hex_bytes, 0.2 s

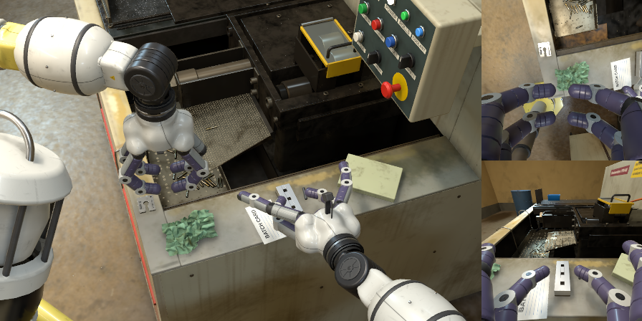R 144 1191 955, -33 26 91, 94 -1 34, 202, tips 29 -142 224, 29 133 227, -29 39 235, -29 -39 235. L -174 1088 894, -1 100 0, 99 1 12, 21, tips 29 24 210, 29 -23 211, -29 -24 210, -29 24 210. Camera 2101, 0 75 66, 100 0 0

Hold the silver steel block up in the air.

7C47F78B57EF80B837000800800800800800800800800800800800800801800800800800800E44800800800800800800800800800800800800
